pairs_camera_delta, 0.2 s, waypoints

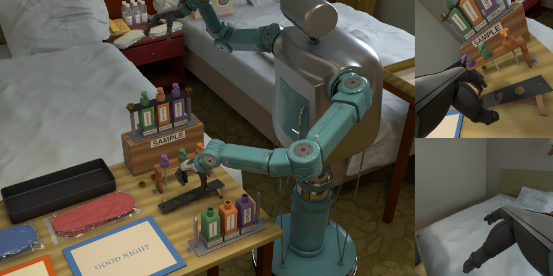R -196 -405 2059, -39 92 1, -79 -34 51, 96, tips 15 -12 123, 21 106 124, 4 106 125. L -47 161 1785, 4 80 61, 82 32 -48, 62, tips 15 -8 124, 24 -85 126, 7 -85 125. Base. Camera 1220, -1 -83 -56

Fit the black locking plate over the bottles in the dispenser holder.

R: position x=+0 y=+0 z=+0 | L: position x=-3 y=+5 z=+16 rotation rx=-1.3 ry=+7.2 rz=+6.4 thumb thumb_x=+0 thumb_y=+0 thumb_z=+0 index index_x=+0 index_y=+0 index_z=+0 middle middle_x=+0 middle_y=+0 middle_z=+0 | base forward=+0 left=+0 turn_left=+0.0
